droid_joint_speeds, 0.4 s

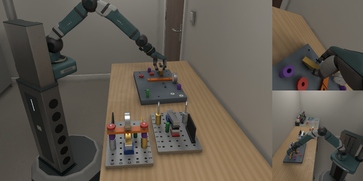R joints 54 42 92 7 -13, 456 -528 60, -8 -13 -99, 73 -68 4, 6, tips 15 32 124, 16 62 125, 6 44 69. Torso joints 620. Base. Camera -676 -1177 596, 71 53 -46, 59 -81 -2

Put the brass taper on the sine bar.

[0.23, -0.24, 0.29, -0.05, -0.01, 1.00, 0.000, 0.000, 0.000, 0.000, 0.000, 0.000, 0.000, 0.000, -0.008, 0.000, 0.000, 0.000, 0.000]
